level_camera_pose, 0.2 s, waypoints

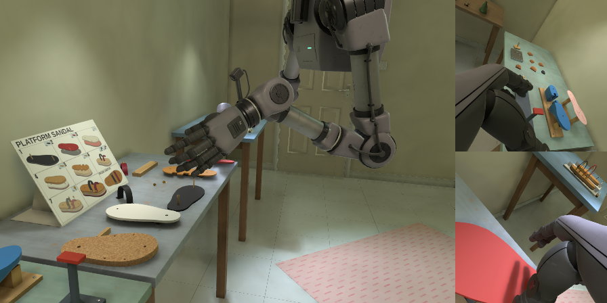R -42 452 1725, -5 99 -10, -11 9 99, 96, tips 15 -12 123, 26 105 124, 5 106 125, -11 40 66, -27 38 60. L -91 174 711, -86 45 25, 17 -20 96, 96, tips 15 12 123, 26 -105 124, 5 -106 125, -16 -106 122, -40 -102 103. Base. Camera 526, 1 26 97, 100 -3 0
R489613681495599490489509599096t500500500i500500500m500500500r500500500l500500500 L477544428414545525517480596096t500500500i500500500m500500500r500500500l500500500 B500500500

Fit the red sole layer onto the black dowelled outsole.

R489616681495599490489509599096r500499501
